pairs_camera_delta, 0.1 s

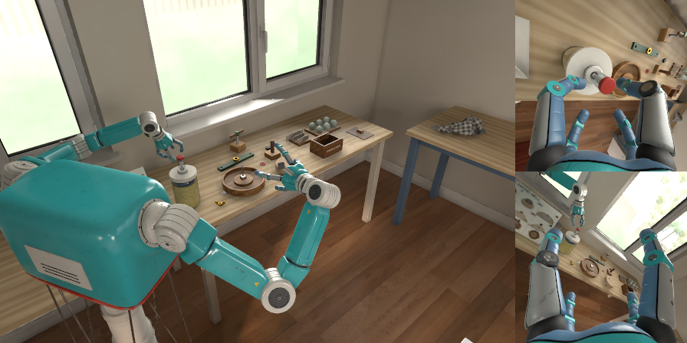R 63 -14 1110, -53 -35 77, 85 -25 46, 126, tips 0 -73 123, 72 0 123, 0 72 123, -72 0 123. L -378 -83 1594, 28 53 80, -24 -77 59, 60, tips 0 37 123, 36 0 123, 0 -36 123, -37 0 123. Base. Camera 1103, -4 -83 -55

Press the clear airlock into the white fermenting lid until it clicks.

R: position x=+0 y=+0 z=+0 thumb thumb_x=+0 thumb_y=+0 thumb_z=+0 | L: position x=-17 y=-10 z=-37 rotation rx=-0.1 ry=+0.0 rz=+0.1 grip=+1 index index_x=+0 index_y=+0 index_z=+0 middle middle_x=+0 middle_y=+0 middle_z=+0 ring ring_x=+0 ring_y=+0 ring_z=+0 | base forward=+0 left=+0 turn_left=+0.0
